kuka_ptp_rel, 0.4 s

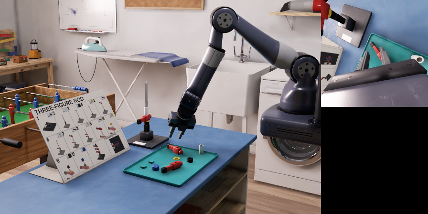R joints -31 64 90 -76 28 -29, 537 164 823, 47 -26 -84, -72 -67 -20, 32. Torso joints 588. Base. Camera -308 1640 1407, 51 -82 -26, -85 -53 0

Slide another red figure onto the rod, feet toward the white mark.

PTP_REL {A1 -1.28, A2 0.75, A3 1.85, A4 -8.11, A5 -1.48, A6 -9.18}
